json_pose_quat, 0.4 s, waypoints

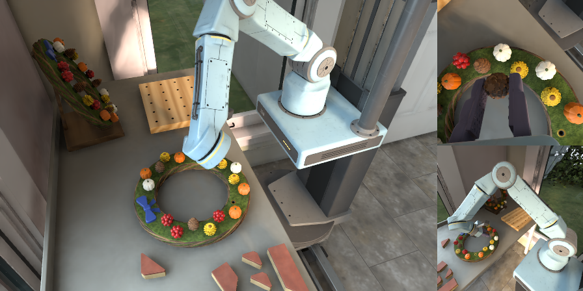R 437 182 120, -34 -59 -74, -86 50 0, 26. Base. Camera 644 758 724, -25 -68 -69, -94 34 0
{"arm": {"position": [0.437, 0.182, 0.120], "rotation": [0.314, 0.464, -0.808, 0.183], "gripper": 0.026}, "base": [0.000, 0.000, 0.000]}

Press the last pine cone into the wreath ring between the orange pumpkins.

{"arm": {"position": [0.424, 0.283, 0.097], "rotation": [0.314, 0.464, -0.808, 0.182], "gripper": 0.000}}
